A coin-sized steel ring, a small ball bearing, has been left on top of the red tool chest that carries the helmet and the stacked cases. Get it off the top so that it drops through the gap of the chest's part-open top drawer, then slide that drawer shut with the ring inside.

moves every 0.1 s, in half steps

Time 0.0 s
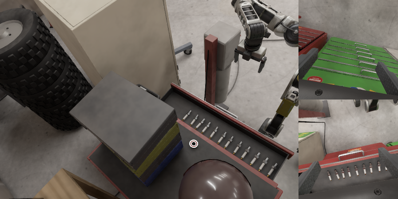C556 R573732431500600500574500433110e577692502 L665721293500600500574500433110e735677308

hold
E492490
E472465
E447434
E429412
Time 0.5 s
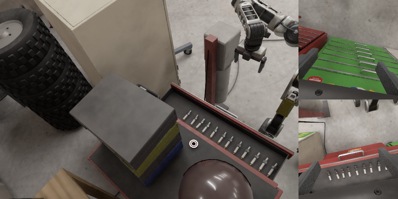C556 R573732431500600500574500433110e577692502 L665721293500600500574500433110e735677308

E426409
E442428
hold
hold
hold
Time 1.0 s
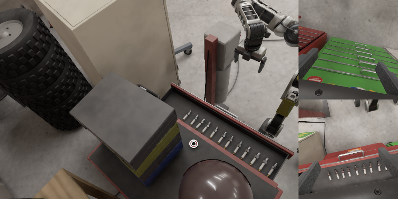C556 R573732431500600500574500433110e577692502 L665721293500600500574500433110e735677308

hold
hold
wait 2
R491506491497500503460
R479512476494502506460
R460522457490504511460
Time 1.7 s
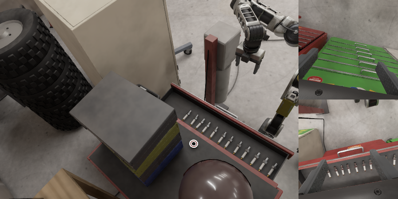C556 R570734428497600497574500432070e576693501 L665721293500600500574500433110e735677308

R444530441487504515488
R436534432484504518500
R434534427481504519500
R432534427481504519500
R432534427481504519500
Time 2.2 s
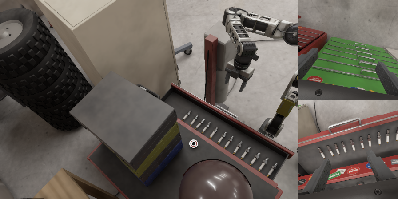C556 R552743409480596482571501429068e564705490 L665721293500600500574500433110e735677308

R431534428480504521500
R431532428482504521500
R431532428483504520500
R432534427481504519500
R433534429480504521500
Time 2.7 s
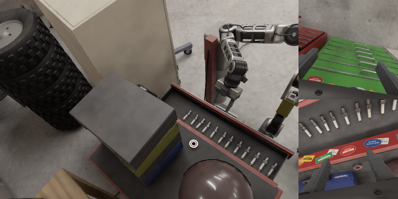C556 R533753389463587467568501427068e558720478 L665721293500600500574500433110e735677308

R433530429480504521500
R433530429481506519500
R433532429483506520500
R434530432483504520500
R439528435483504520500
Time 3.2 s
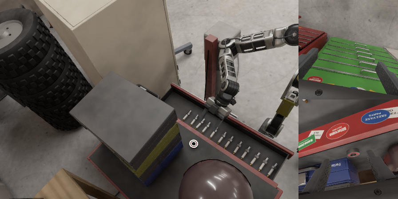C556 R515761370447573456564501423068e557733466 L665721293500600500574500433110e735677308

R455520451487502515500
R470512469491502509500
R485504487
hold
hold
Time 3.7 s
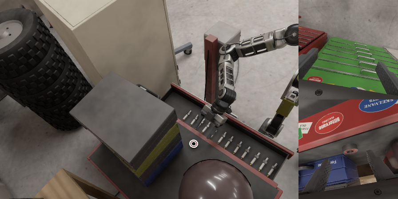C556 R510764364443567453563500423068e557737460 L665721293500600500574500433110e735677308

R493504496
R484510486
R473520474
R465524467
R464524469
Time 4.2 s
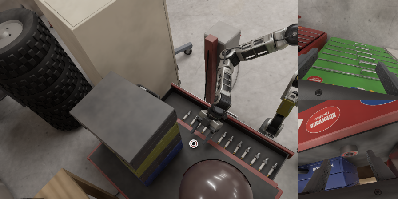C556 R504768359443567453563500422068e557739454 L665721293500600500574500433110e735677308

R471518473
R476514477
R479512480
R482512485
R485508489
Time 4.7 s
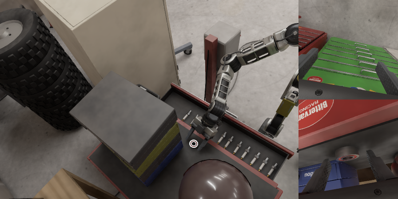C556 R497772353443567453563500423068e557740446 L665721293500600500574500433110e735677308

R492504493
hold
hold
R500500500500500500460
R500500500500500500460
R500500500500500500460
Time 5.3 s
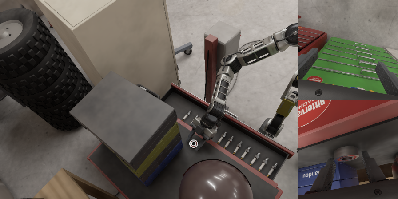C556 R497772353443567453563500423050e557740445 L665721293500600500574500433110e735677308

R500500500500500500460
hold
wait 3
R504486508
R508474520
R504472546500502500500
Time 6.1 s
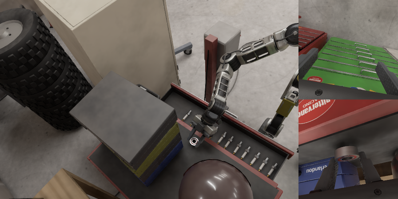C556 R498769356442567453563500423041e556739447 L665721293500600500574500433110e735677308

R495480570500504500500
R485488590500506500500
R479494601500508500500
R480498605500508500500
R479500607500508500500
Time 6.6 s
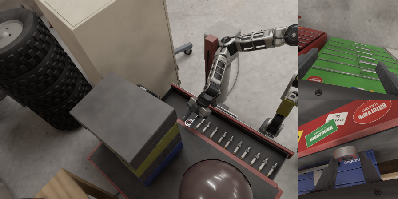C556 R493767382439567457558500418041e557732468 L665721293500600500574500433110e735677308

R477502606500508500500
R478502604500508500500
R478516598500508500500
R478532592500508500500
R478548577500508500500
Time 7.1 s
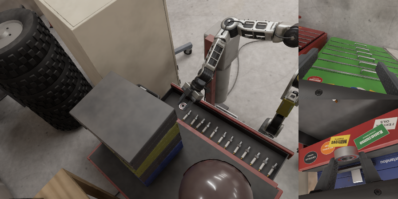C556 R488770407437567461552500415041e562717486 L665721293500600500574500433110e735677308

R480560565500508500500
R482568555500508500500
R482568547502506501500
R488556536
R491538527500502500517
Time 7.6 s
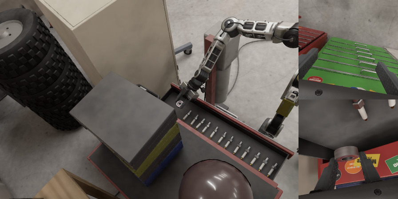C556 R483788422434567465547500412042e564719488 L665721293500600500574500433110e735677308

R496520513
hold
hold
hold
hold
R516498503501498496460
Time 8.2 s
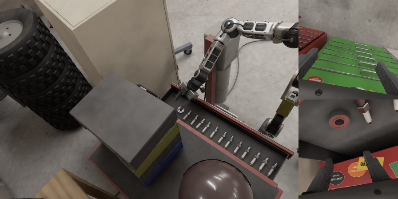C556 R483790423435567465547500412057e564720488 L665721293500600500574500433110e735677308

R536498506504494493460
R566498511509486491460
R590500513511480485482
R602498515513478481500
R606498517515478482500
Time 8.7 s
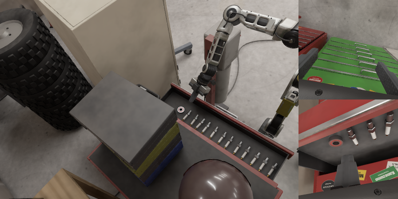C556 R504789426449578463560501420000e566705492 L665721293500600500574500433110e735677308

R608498517515478482500
R608502517513478481500
R596516515512480483500
R578534511511482485500
R547554503507488492500
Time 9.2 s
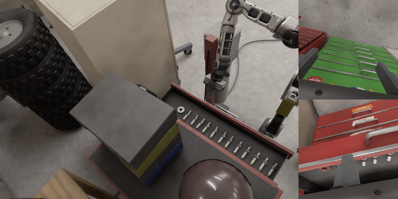C556 R529794430468588465574500432000e568691493 L665721293500600500574500433110e735677308

R518566497
R501560498
R498542499
R500522500
hold
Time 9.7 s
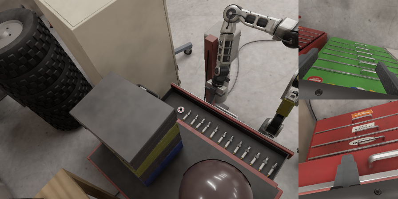C556 R530805430468588465574500433000e566703493 L665721293500600500574500433110e735677308

hold
hold
R494498492
R486498485
R480500478
R475500473
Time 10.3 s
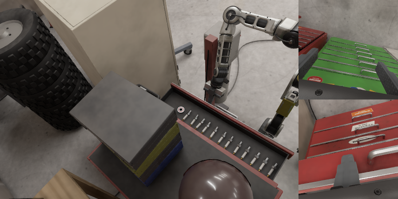C556 R527805427468588465574500433000e566706492 L665721293500600500574500433110e735677308

R468500464495500503500
R458500454491500508500
R448500442488500511500
R441500436485500512500
R438500433485500514500
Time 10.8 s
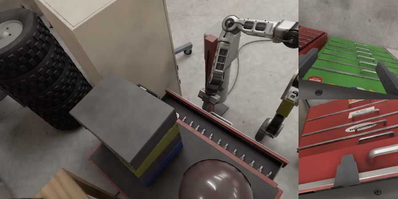C556 R516806414463583459574500433000e565720489 L665721293500600500574500433110e735677308

R438500433485500514500
R440500434485500514500
R441498436485500514500
R444498439487500513500
R451500446488500511500
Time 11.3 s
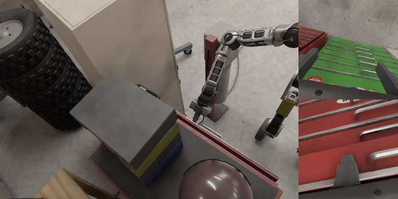C556 R500806397453572448574500433000e563736478 L665721293500600500574500433110e735677308

R461500458491500508500
R473500472494500504500
R483500482497500503500
R488502485
R489502488e491496482
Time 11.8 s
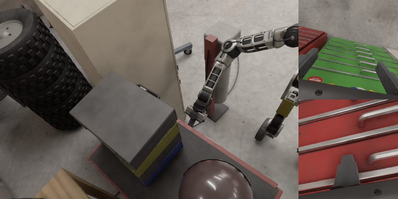C556 R493806388450567444574500433000e562740470 L665721293500600500574500433110e735677308

R491500491e490492486
R489500488e494498487
Re497502491
hold
hold
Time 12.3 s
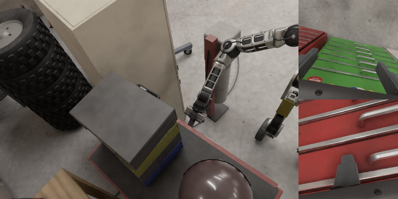C556 R493806388451568445574500433000e561739469 L666721294500600500574500433110e735677308

R500498500
R512496515
R535492539500500500500
R554486560503500499540
R558480566503500499540
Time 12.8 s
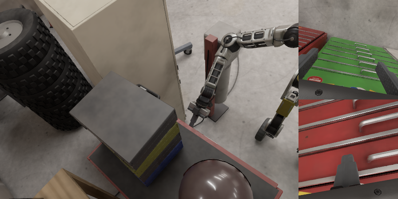C556 R498804394450567445574500433000e563734479 L665721293500600500574500433110e735677308

R555478563500500500540
R545482547498500499540
R532488530500500500540
R514494515500500500540
hold
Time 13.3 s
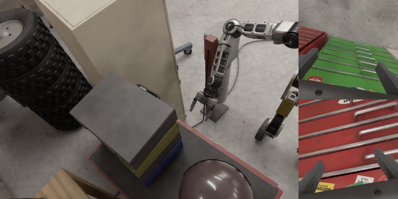C556 R509800407450567445574500433109e567724490 L665721293500600500574500433110e735677308

R500500500
hold
hold
hold
hold
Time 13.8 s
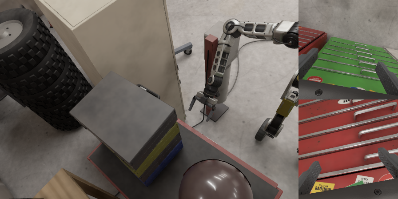C556 R509800407451567445574500433109e567724490 L665721293500600500574500433110e735677308

hold
hold
hold
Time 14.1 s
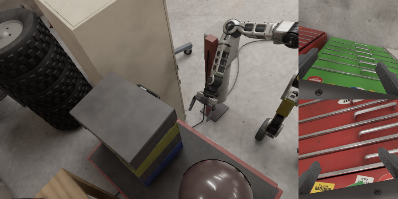C556 R509800407451567445574500433109e567724490 L665721293500600500574500433110e735677308

hold
hold
hold
hold
hold
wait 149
done
